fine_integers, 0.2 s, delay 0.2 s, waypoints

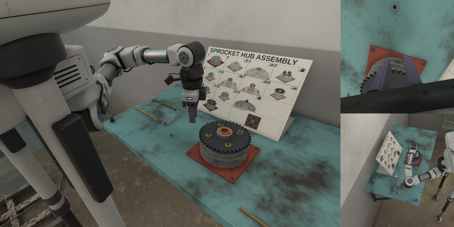R 513 -199 116, 1 -1 -100, 97 23 0, 26. Base. Camera 3 -415 500, 71 44 -55, 47 -88 -9
51346,-19939,11641,19411,24568,-38,2623,0,0,0

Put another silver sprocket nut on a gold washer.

51180,-17429,10928,14036,28097,50,2623,-43,13,1
